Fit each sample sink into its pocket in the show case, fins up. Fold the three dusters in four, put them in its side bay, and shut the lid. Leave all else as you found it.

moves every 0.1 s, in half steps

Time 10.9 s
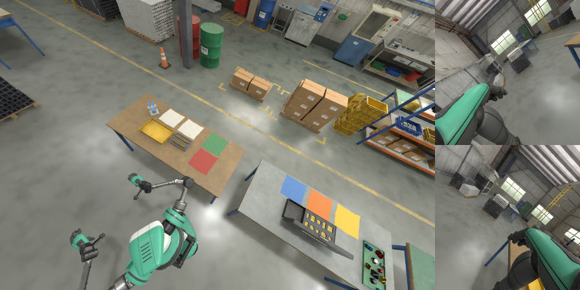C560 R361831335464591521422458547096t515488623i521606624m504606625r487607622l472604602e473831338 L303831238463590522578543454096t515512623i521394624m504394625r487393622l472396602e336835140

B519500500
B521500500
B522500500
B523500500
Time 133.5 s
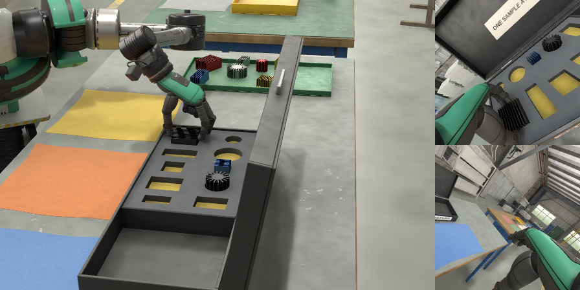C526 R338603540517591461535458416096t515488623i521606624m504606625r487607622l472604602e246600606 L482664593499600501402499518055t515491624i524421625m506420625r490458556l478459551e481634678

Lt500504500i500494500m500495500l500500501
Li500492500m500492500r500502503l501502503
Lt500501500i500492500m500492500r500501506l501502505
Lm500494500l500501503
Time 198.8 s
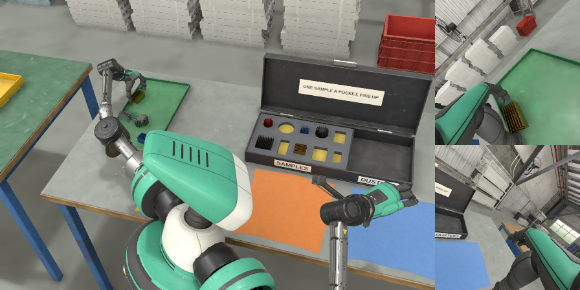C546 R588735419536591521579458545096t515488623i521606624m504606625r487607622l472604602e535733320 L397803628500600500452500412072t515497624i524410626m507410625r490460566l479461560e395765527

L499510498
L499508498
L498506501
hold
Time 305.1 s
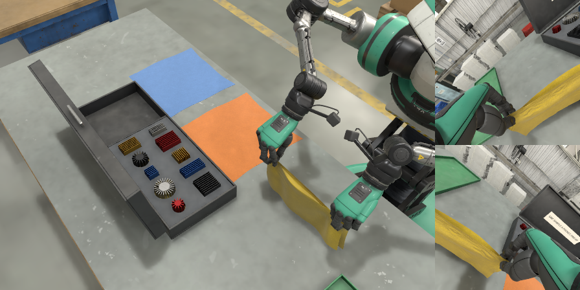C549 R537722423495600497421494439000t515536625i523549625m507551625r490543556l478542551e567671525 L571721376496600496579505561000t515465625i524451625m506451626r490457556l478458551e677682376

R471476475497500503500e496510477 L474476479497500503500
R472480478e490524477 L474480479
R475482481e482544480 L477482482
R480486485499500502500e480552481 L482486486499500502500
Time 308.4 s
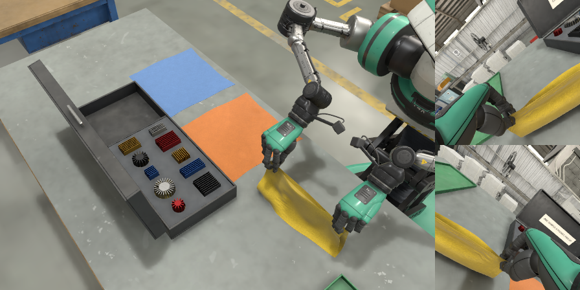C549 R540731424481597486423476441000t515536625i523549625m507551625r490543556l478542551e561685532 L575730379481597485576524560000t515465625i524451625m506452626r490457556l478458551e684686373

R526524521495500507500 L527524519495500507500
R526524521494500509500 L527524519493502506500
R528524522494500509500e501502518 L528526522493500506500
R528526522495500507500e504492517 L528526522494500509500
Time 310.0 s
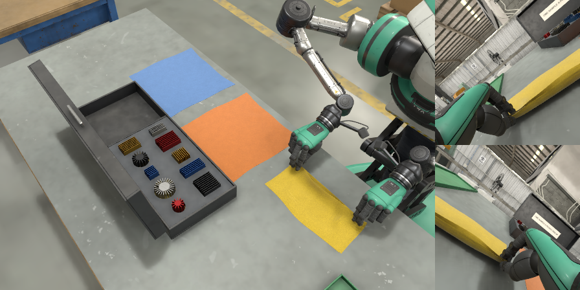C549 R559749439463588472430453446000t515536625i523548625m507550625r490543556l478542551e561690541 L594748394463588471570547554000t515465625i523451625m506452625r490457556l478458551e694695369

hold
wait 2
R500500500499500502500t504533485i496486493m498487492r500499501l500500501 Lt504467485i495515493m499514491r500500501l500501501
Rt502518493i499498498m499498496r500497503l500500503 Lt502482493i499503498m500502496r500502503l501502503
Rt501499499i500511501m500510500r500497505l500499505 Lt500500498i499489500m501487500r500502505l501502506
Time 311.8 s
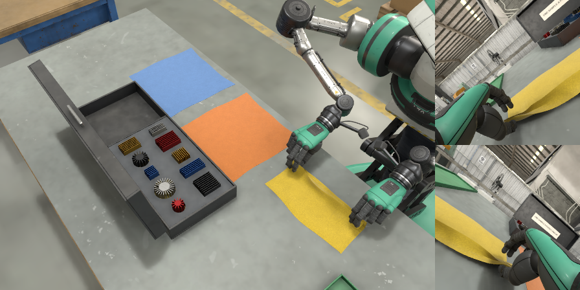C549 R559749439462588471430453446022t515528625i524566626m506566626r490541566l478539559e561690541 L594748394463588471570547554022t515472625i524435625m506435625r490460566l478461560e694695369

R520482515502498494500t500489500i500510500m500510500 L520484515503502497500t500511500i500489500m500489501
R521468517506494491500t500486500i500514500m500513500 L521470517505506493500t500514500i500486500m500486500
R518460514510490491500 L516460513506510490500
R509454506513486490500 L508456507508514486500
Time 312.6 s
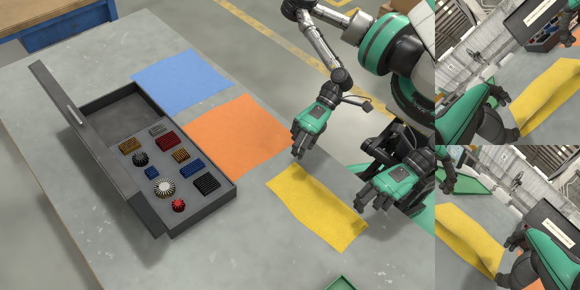C549 R563734442480596480436471428051t515514625i524581626m506580626r490541566l479539559e566683552 L598733397475596485585529544052t515487625i524420626m507420625r490460566l478461560e704688370

R491454494513482488500 L491456494509518484500
R493456495511482489500 L493458497508516486500
R497464497511484489500 L494464498507516488500
R497472497507488492500 L496472499506512491500
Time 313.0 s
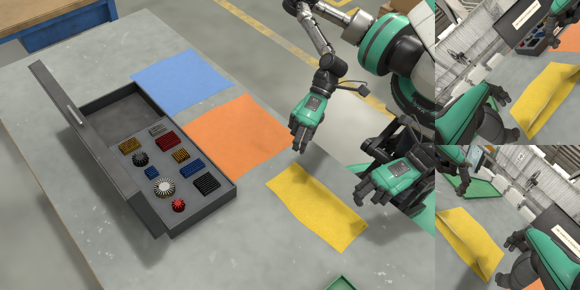C549 R561725441490599486444483419052t515514625i524581626m506580626r490541566l479539559e567680553 L596725396484598493593517533052t515487625i524420625m507420625r490460566l478461560e704685371

R499480497504492495500 L496482499504508495500
R501490498 L498490499501504496500
R500496500
hold
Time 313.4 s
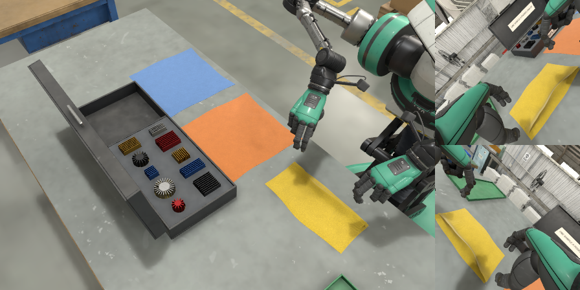C549 R561722441493599488447486416052t515514625i524581626m506580626r490541566l479539559e567679552 L596722396487599495594514530052t515487625i524420625m507420625r490460566l478461560e704684372

hold
hold
R497498501
R493496508502500501500
R486494514503500503500
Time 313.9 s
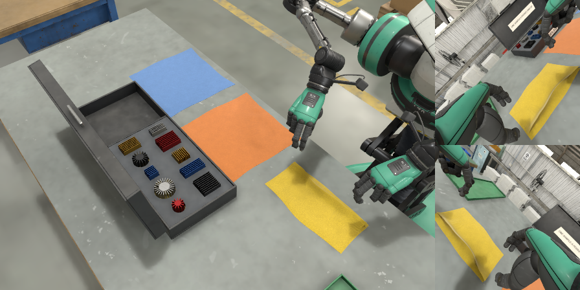C549 R560722442492599489447486416052t515514625i524581626m506580626r490541566l479539559e568679553 L596722396487599495594514530052t515487625i524420625m507420625r490460566l478461560e704684372

R478492521502500505500
R471488529502502505500e512498524
R463484537503502508500e517494528
R459480542505502509500e517498537
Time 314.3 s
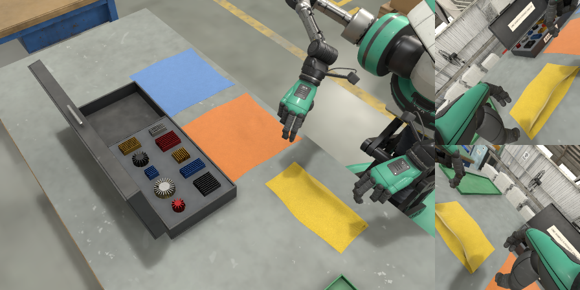C549 R553719449487599491447485416052t515514625i524581626m506580626r490541566l479539559e570679558 L596722396487599495594514530052t515487625i524420625m507420625r490460566l478461560e704684371

R458478550505500509500e518506540
R456476556505500509500e521510545
R456478562503500508500e522514546
R457478564503498508500e524520548
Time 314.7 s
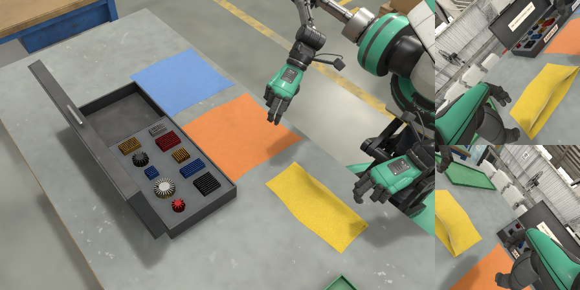C549 R543714461482598493448484416052t515514625i524581626m506580626r490541566l479539559e574681568 L596722396487599495594514530052t515487625i524420625m507420625r490460566l478461560e704684371

R460480566501496507500e524528547
R466484564501494507500e523534544
R472486560500490504500e520542541
R478488556497486503500e518550535
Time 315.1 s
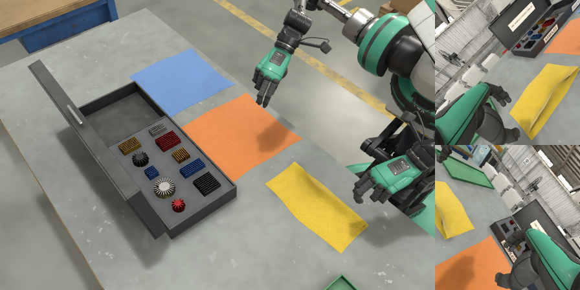C549 R536711474478597492454482413052t515514625i524581626m506580626r490541566l479539559e579689577 L596722396487599495594514530052t515487625i524420625m507420625r490460566l478461560e704684372

R483494547495482502500e514560529
R488500536492480503500e507564520
R491506522491480501500e504562510
R494510510490480498500
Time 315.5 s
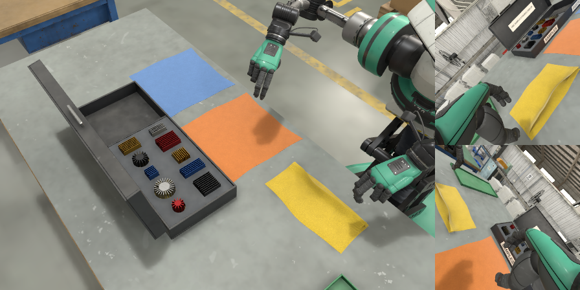C549 R534711481479596482468476408052t515514625i524581626m506580626r490541566l479539559e582703582 L596722396487599495594514530052t515487625i524420625m507420625r490460566l478461560e704684372

R497518497488480493500e488568487 Le498502499
R499520482487480488500e480574475
R507526462485478483500e467576454
R512532444489476480500e465564449
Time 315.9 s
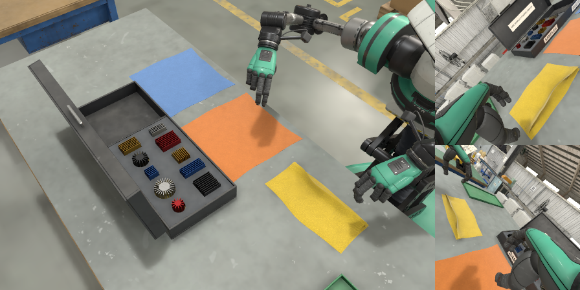C549 R535716475491595470479469407052t515514625i524581626m506580626r490541566l479539559e578716578 L596722397487599495594514530052t515487625i524420625m507420625r490460566l478461560e704684371

R517528438492476482500e466544445
R525520433495476485500e467532443
R536516426496474488500e465522436
R542512422499472491500e464514434
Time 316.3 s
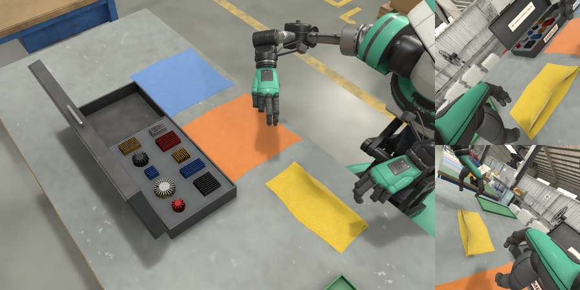C549 R541721460508594468494468405052t515514625i524581626m506580626r490541566l479539559e571724565 L596722396487599495594514530052t515487625i524420625m507420625r490460566l478461560e704684371

R547506420502472494500e466502430 Le504494501
R551504421505470498500e466492428
R554500425506470500500e469480432
R556500432509472504500e475476434
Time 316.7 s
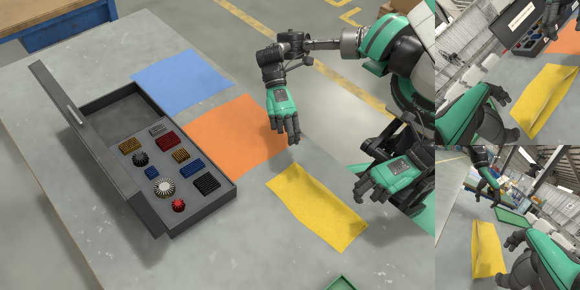C549 R553722444515596475515473405052t515514625i524581626m506580626r490541566l479539559e563723550 L596722396487599495594514530052t515487625i524420625m507420625r490460566l478461560e704683372

R555498438510474506500e478470437
R552498446511476509500e482466443
R547502454513478512500e487464447
R542498461511482511500e491462453
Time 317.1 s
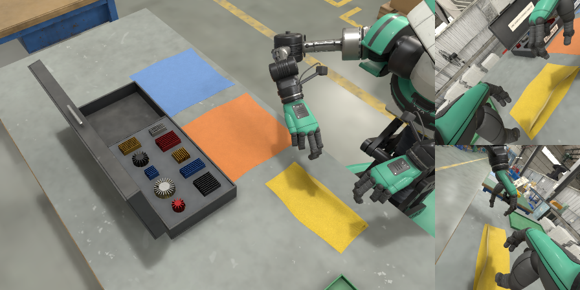C549 R563722433512598487533484407052t515514625i524581626m506580626r490541566l479539559e559715536 L596722396487599495594514530052t515487625i524420625m507420625r490460566l478461560e704683372

R537500467511484511500e493462458 L502500501
R529502475511486511500e495464464
R523500479511488511500e498468467
R519500484509490510500e500472474
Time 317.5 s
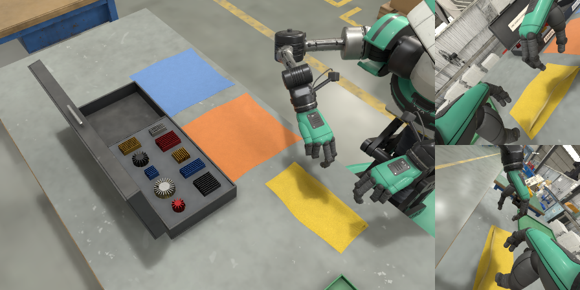C549 R569722428505600496543494410052t515514625i524581626m506580626r490541566l479539559e558708528 L596722396487599495594514530052t515487625i524420625m507420625r490460566l478461560e704683372

R516500487507492509500e501476481
R512500492506494507500e502480486
R507498494502496505500e501486492
R503500497501498503500
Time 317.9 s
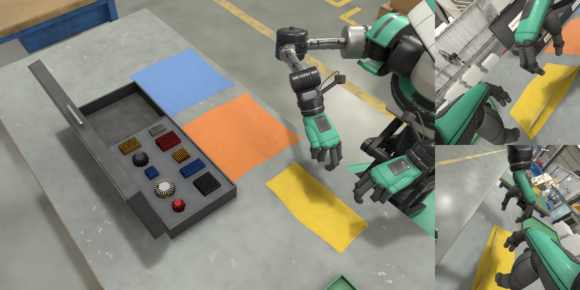C549 R571722426500600500547500412052t515514625i524581626m506580626r490541566l479539559e558703525 L596722396487599495594514530052t515487625i524420625m507420625r490460566l478461560e704683372

hold
hold
Rt500501500i500499500m500499500 L500498500t500499500i500501500m500501500
R502502501 L493500497500506500500
R503506499500496500500 L483502493501512498500
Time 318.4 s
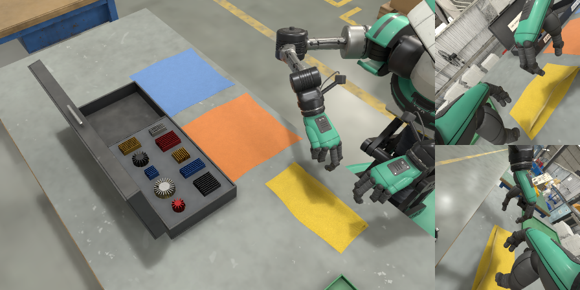C549 R571723426500600500547500412050t515514625i524580626m506579626r490541566l479539559e558703524 L595722396487599496595514529051t515486625i524420626m507420625r490460566l478461560e704683372

R501508498500494500500 L475504488500520496500
R501510496500492500500 L469506485500526496500
R504512495500492500500 L466506484500528496500
R504514495500492500500 L466506484500526494500
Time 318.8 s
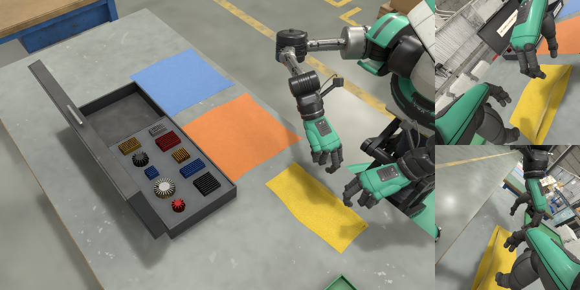C549 R572725425500600500552500414050t515514625i524580626m506579626r490541566l479539559e558704523 L589724393490599497599511512051t515486625i524421626m507420625r490460566l478461560e699685371

R504514495500492500500 L466506484500526494500
R504512495500492500500 L466506484500528496500
R505512493500494500500 L466506484500528496500
R506514491500494500500 L466506484500528496500e460504503
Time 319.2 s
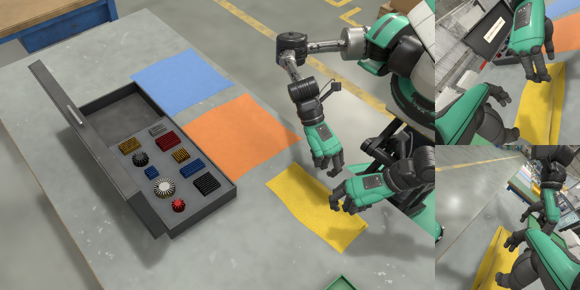C549 R572728424500600500556500417050t515514625i524580626m506579626r490541566l479539559e559706521 L581725390494600499599506491051t515486625i524421626m507420625r490460566l478461560e691687371

R507514492 L466506484500528496500
R508514490500496500500 L466506484500528496500
R509514489 L467506487500528494500
R509514489500498500500 L467506491500526496500
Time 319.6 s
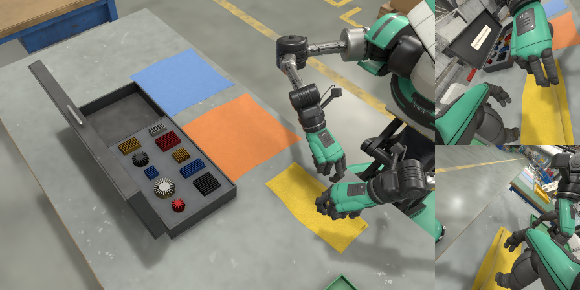C549 R574731422500600500559500419050t515514625i524580626m506579626r490541566l479539559e559707519 L574726386498600501596502471051t515486625i524421626m507420625r490460566l478461560e680689373

R511514489500498500500 L469510502499528497500
R512514487499498502500 L473514513499528497500
R512516487499498502500 L476516523498528499500
R511516489500498500500 L477516530500528500500
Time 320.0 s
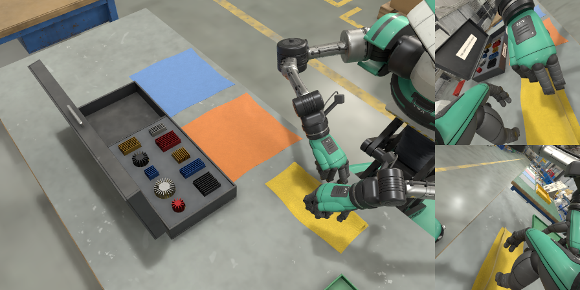C549 R576734419499600500560500420050t515514625i524580626m506579626r490541566l479539559e559709517 L568729388500600500587500452051t515486625i524421626m507420625r490460566l478461560e670692376

R508516490 L480516533500528500500
R506516491 L480518533500528500500e463508517
R505518493500498500500 L478518534500528500500
R504520495e500504500 L478518532500528500500
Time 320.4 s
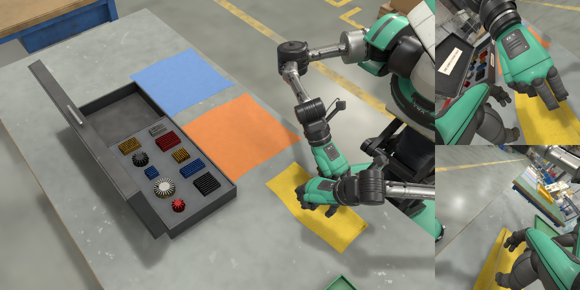C549 R578738417500600500561501421050t515514625i524580626m506579626r490541566l479539559e560710515 L563733395500600500575500434051t515486625i524421626m507420625r490460566l478461560e662695379

R503520499e500502504 L478520532500526500500
R502520501 L482522529499524502500
R500520500 L487530521499518502500
R500518500 L494540510500510500500
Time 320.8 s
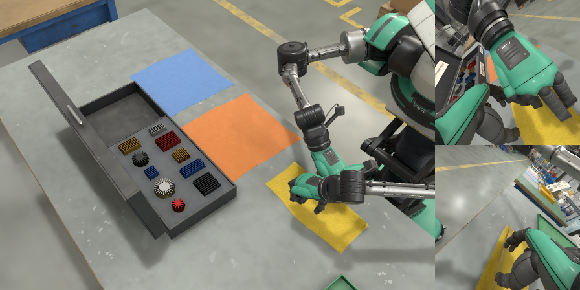C549 R578743417500600500561500421050t515514625i524580626m506579626r490541566l479539559e560712515 L559739401500600500563500422051t515486625i524421626m507420625r490460566l478461560e655698384

R500512500 L497538503
R500508500 L500528500
L502514501
hold
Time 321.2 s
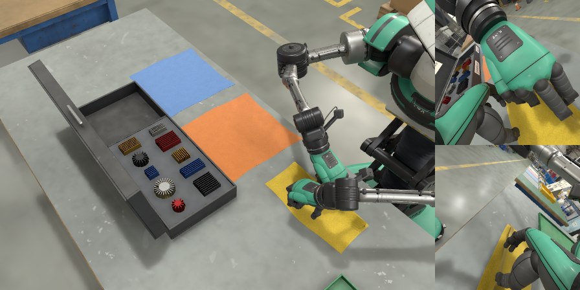C549 R578745417500600500561500421050t515514625i524580626m506579626r490541566l479539559e560713516 L559745402500600500561500421051t515486625i524421626m507420625r490460566l478461560e654701384

hold
R502508501 L500508500
R502518501 L497516501
R502522501498500499500 L497520501
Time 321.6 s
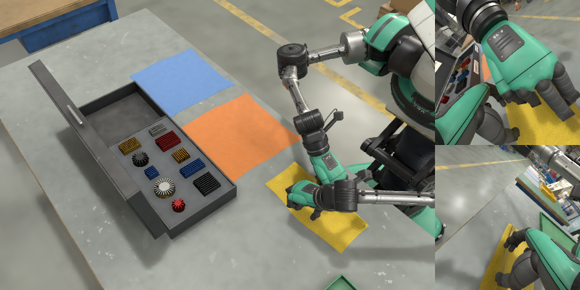C549 R578748417500600500561500421050t515514625i524580626m506579626r490541566l479539559e560714516 L558747402500600500561500421051t515486625i524421626m507420625r490460566l478461560e654702384

R500518500 L499518502
R500510500 L500510500
hold
hold
hold
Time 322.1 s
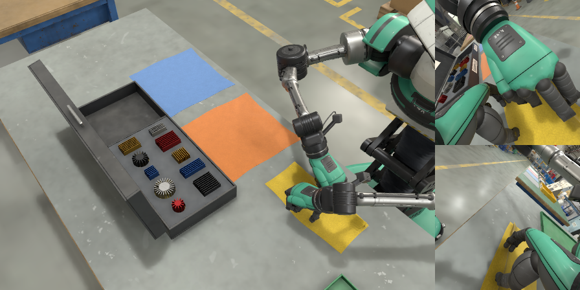C549 R578750417500600499561499421050t515514625i524580626m506579626r490541566l479539559e560715516 L558749402500600500561500421051t515486625i524421626m507420625r490460566l478461560e654704384

R502500501 L502502501
R502504501 L502504501
R500506500 L500506500
R500506500 L500506500
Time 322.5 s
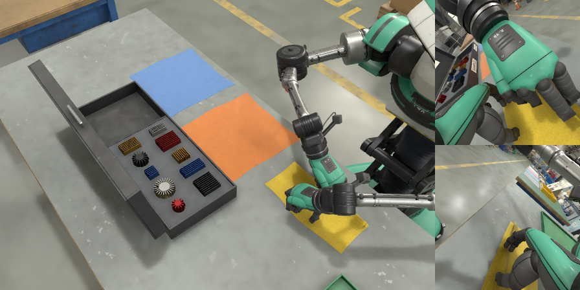C549 R578751417500600499561499421050t515514625i524580626m506579626r490541566l479539559e560715517 L558751402500600500561500421051t515486625i524421626m507420625r490460566l478461560e654704384

R500508500 L500506500
R502508501 L500506500
R500508500 L500508500
Rm500501500
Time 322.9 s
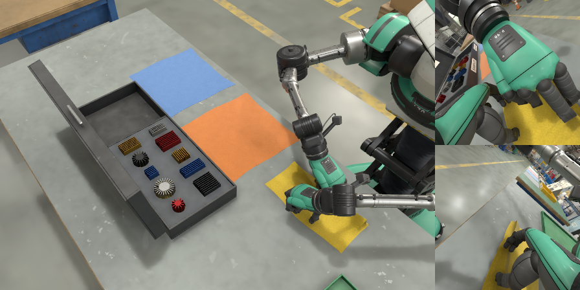C549 R578752417500600499561499421049t515514625i524579626m506579625r490541566l479539559e560716517 L558751402499600500561501421051t515486625i524421625m507421625r490460566l478461560e654705384

L500508500
R500506500 Lt501499499
R500508500i500500499
hold
Ri500501500
hold
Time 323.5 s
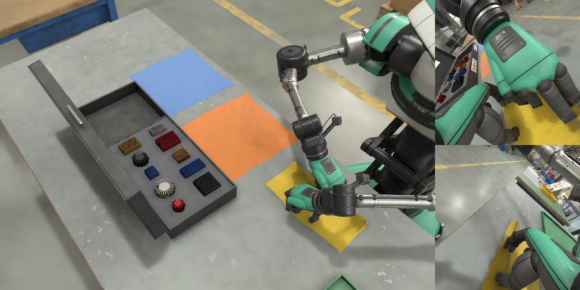C549 R578752417500600499561499421049t515514625i524579625m506579625r490541566l479539559e560716517 L558751402499600501562501421050t515485624i524421625m507421625r490460566l478461560e654705384

Ri500502500m501502501
hold
Lt500500501m499499501
Li500499500
Ri499501501
hold
R500508500
R499508502501500498500m501502502 Lt500501500m500499500
hold
